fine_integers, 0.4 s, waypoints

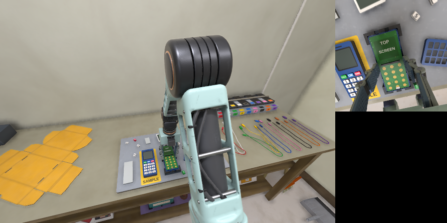R 443 -11 53, 1 0 -100, -3 -100 0, 62. Base. Camera 5 113 660, 79 -21 -57, -25 -97 0
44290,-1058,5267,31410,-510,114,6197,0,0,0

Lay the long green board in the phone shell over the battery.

44225,-1035,5154,31431,-511,-19,7696,0,4,1
